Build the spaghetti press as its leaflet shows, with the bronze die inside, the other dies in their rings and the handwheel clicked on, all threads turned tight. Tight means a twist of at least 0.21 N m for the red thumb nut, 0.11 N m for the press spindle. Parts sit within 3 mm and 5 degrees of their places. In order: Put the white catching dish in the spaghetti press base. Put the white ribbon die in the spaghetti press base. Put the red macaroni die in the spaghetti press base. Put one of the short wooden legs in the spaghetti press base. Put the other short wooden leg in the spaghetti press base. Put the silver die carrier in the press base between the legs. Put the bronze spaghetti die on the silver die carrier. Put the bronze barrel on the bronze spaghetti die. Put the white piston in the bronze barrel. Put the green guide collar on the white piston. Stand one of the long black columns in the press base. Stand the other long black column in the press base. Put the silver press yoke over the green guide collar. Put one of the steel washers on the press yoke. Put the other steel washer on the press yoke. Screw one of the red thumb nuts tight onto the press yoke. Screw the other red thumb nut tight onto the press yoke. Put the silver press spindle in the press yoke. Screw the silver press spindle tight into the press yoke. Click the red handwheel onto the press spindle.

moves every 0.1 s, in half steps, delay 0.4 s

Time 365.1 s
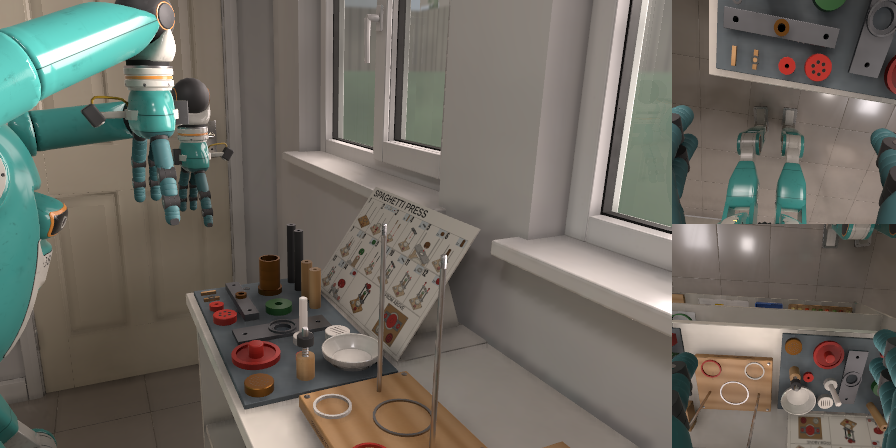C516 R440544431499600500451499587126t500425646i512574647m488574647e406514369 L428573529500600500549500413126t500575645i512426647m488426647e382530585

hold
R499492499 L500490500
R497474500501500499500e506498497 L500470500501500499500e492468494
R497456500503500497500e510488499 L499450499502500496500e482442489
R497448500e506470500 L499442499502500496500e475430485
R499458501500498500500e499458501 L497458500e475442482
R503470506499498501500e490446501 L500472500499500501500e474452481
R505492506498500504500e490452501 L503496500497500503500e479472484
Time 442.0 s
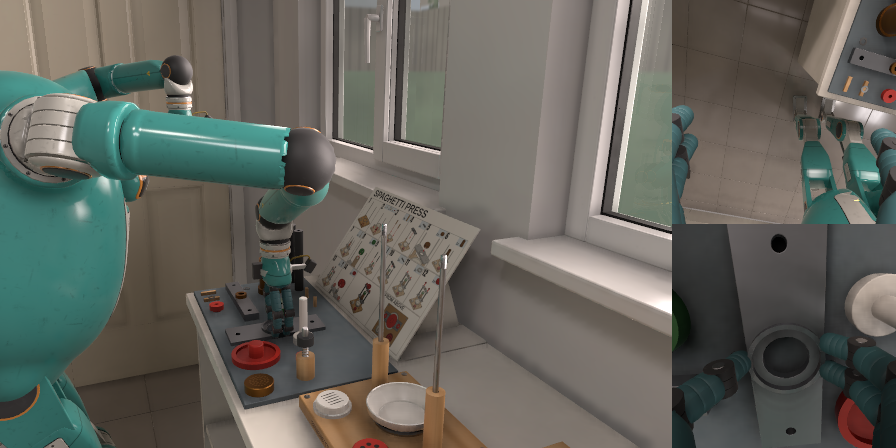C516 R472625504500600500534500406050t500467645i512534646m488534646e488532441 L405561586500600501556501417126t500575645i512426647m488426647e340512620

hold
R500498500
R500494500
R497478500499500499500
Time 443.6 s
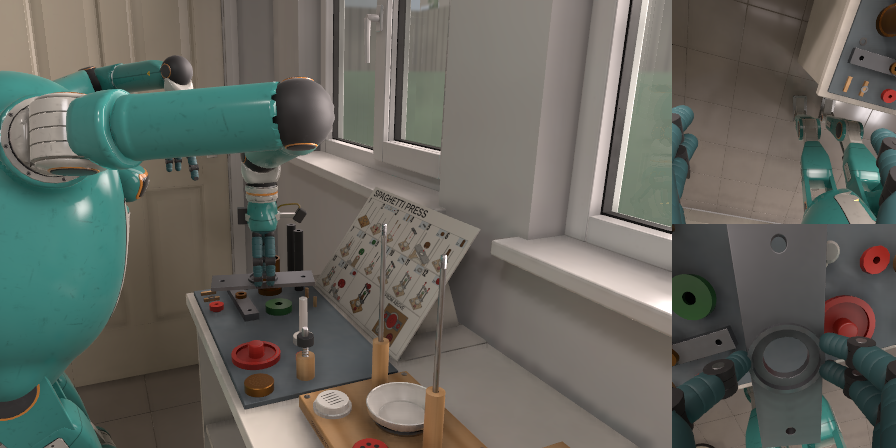C516 R467595497500600499506499400050t500467645i512534646m488534646e486514430 L405561586500600501556500417126t500575645i512426647m488426647e340512620

R532492411499548501500e455482408
R536496412499548501500
R541498415499548501500
R544502415496548501500
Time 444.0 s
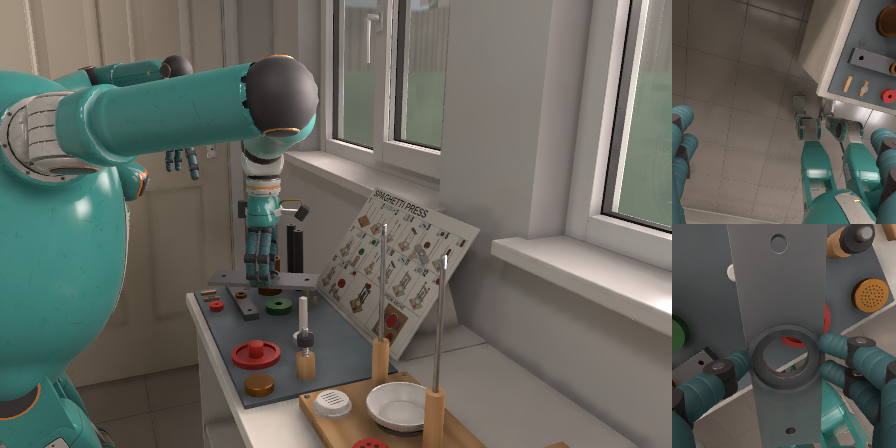C516 R471590480500600498475498403049t500467645i512534646m488534646e480508411 L405561586500600501556500417126t500575645i512426647m488426647e340512620

R547506418496548501500
R550510418499548501500
R551512420499548501500
R553516421499548501500
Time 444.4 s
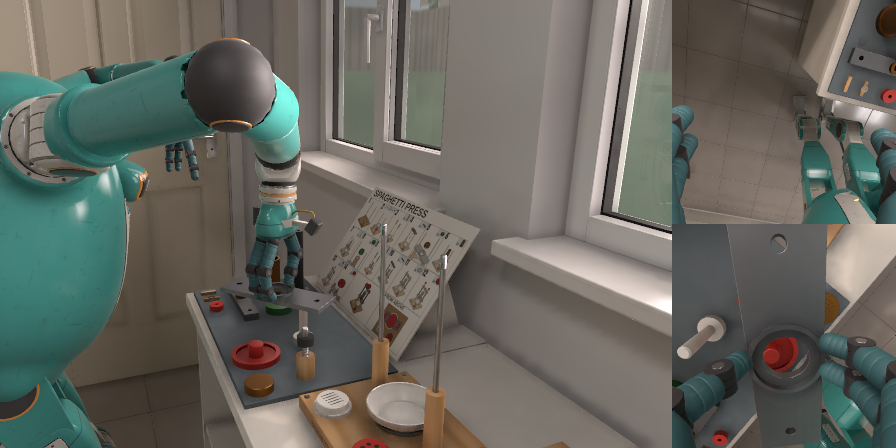C516 R479590461498600498442497418050t500467645i512534646m488534646e469506394 L405561586500600501556500417126t500575645i512426647m488426647e340512620

R551520426499546501500
R546524435499540501500
R539528448499534501500
R531534466499528501500
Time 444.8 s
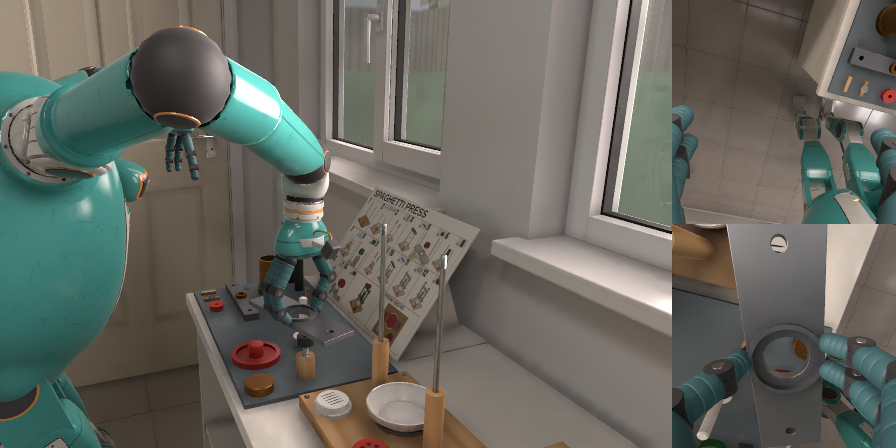C516 R491593441496600498415495448050t500467645i512534646m488534646e460504385 L405561586500600501556500417126t500575645i512426647m488426647e340512620

R522542480500522500500
R514552495499516499500
R510560505499512499500
R507560510500508500500
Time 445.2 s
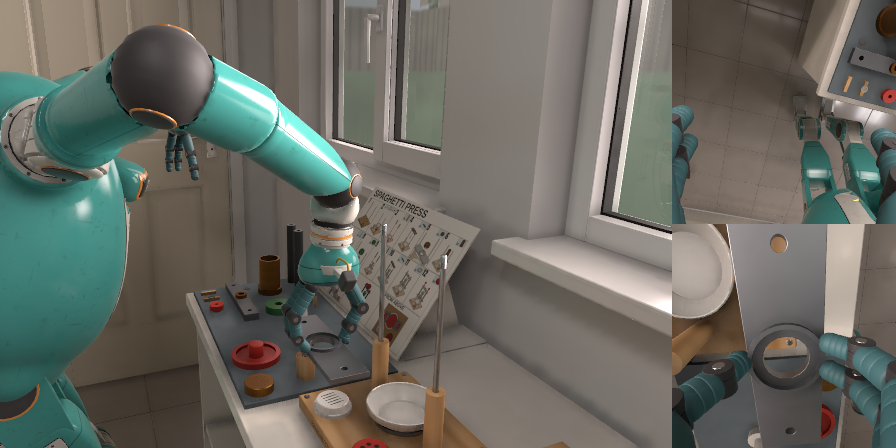C516 R498599431494600499405494468049t500467645i512534646m488534646e459504384 L405561586500600501556501417126t500575645i512426647m488426647e340512620

R504554507e529518522
R503538503
R501522501
R497518500
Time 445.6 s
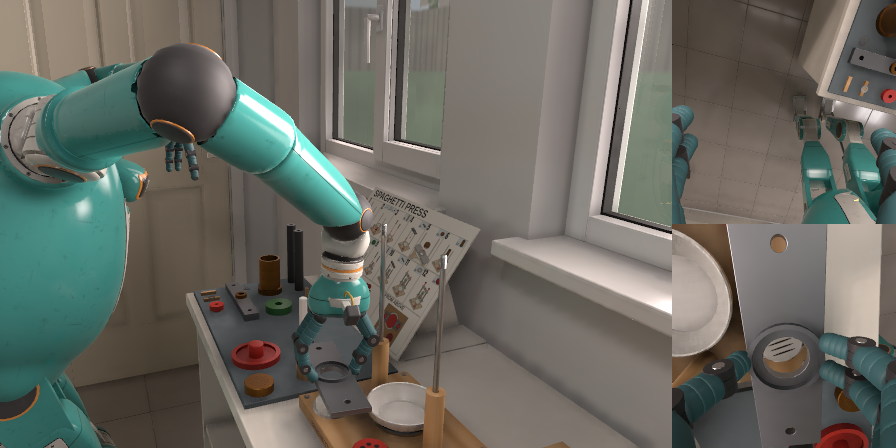C516 R501611431494600499403494477049t500467645i512534646m488534646e464509388 L405561586500600501556501417126t500575645i512426647m488426647e340512620

R500510500
R500504500
R500502500
hold
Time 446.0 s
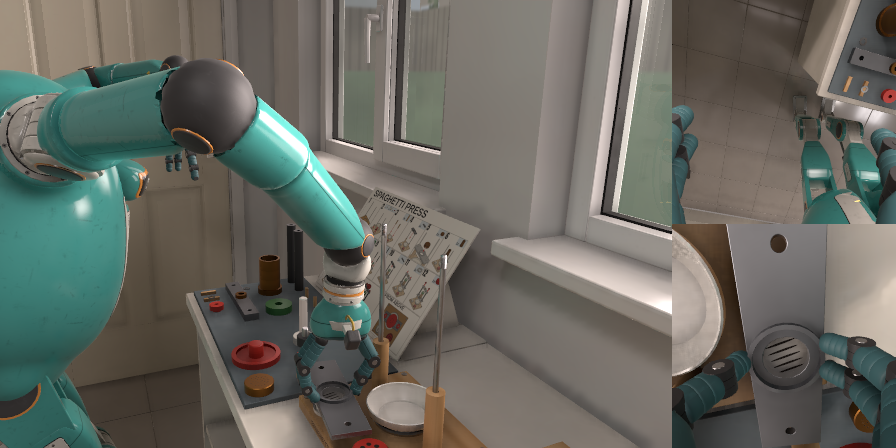C516 R501618431494600499403494478049t500467645i512534646m488534646e467511390 L405561586500600501556501417126t500575645i512426647m488426647e340512620

hold
R500504500t500515497i500488498m500487497
Rt500499500i500499500m500499500
Rt500499500i500501500m500501500
Rt500498500i500502500m500502500
R500502500t500497500i500503500m500503500
Rt500492500i500507500m500507500
Rt500491500i500508500m500508500
Rt500494500i500505500m500504500
